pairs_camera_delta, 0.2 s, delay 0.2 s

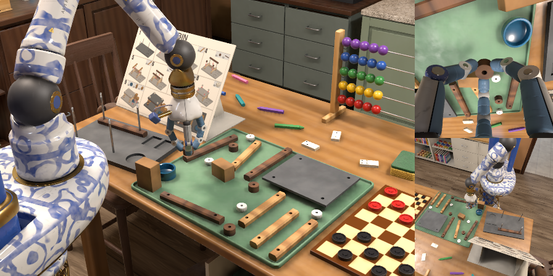R -51 23 1469, 6 88 47, -13 -46 88, 22, tips 0 -18 146, 16 10 147, -17 10 146. Base. Camera 840, -4 -87 -48

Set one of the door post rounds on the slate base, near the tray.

position x=-83 y=-41 z=+39 rotation rx=+0.1 ry=-1.3 rz=-0.4 grip=-15 thumb thumb_x=+0 thumb_y=+6 thumb_z=-2 index index_x=-8 index_y=-4 index_z=-4 middle middle_x=+7 middle_y=-4 middle_z=-3 | base forward=+0 left=+0 turn_left=+0.0
